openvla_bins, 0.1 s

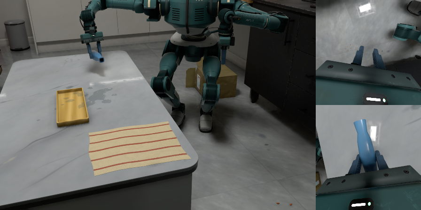R -334 -265 1663, 15 96 23, -86 24 -46, 40. L 314 -214 1487, 2 89 45, 21 -44 87, 28. Base. Camera 589, -2 -90 -44

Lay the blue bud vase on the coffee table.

128 128 128 128 128 128 70 128 128 128 128 128 128 65 132 135 125
